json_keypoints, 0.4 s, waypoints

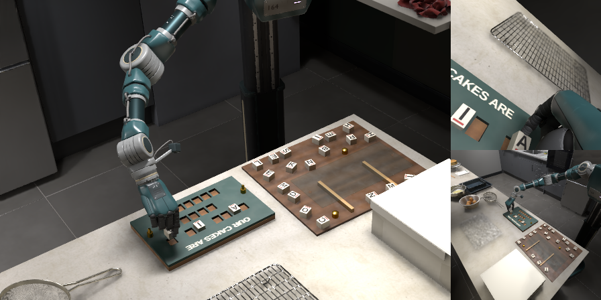R 584 -493 63, 1 0 -100, 96 27 1, 13, tips 15 27 124, 15 65 125, 6 45 62, -10 42 56, -22 42 51. Base. Camera 1990 -693 1268, -80 21 -57, 30 95 -7
{"arm": {"points": [583.2, -493.4, 183.2, 568.4, -497.7, 63.1, 599.9, -488.8, 63.3], "thumb": [14.7, 27.0, 124.4], "index": [15.0, 65.0, 125.2], "middle": [6.3, 44.6, 62.5], "ring": [-10.4, 42.2, 56.1], "little": [-21.9, 41.9, 51.2]}, "base": [0.0, 0.0, 0.000]}

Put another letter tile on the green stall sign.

{"arm": {"points": [584.4, -492.5, 168.9, 575.7, -495.1, 48.9, 594.9, -489.7, 49.0], "thumb": [15.8, 39.7, 121.3], "index": [17.2, 53.7, 121.7], "middle": [6.2, 44.7, 62.6], "ring": [-10.6, 42.4, 55.9], "little": [-21.4, 41.9, 51.1]}, "base": [-0.2, -0.1, 0.000]}
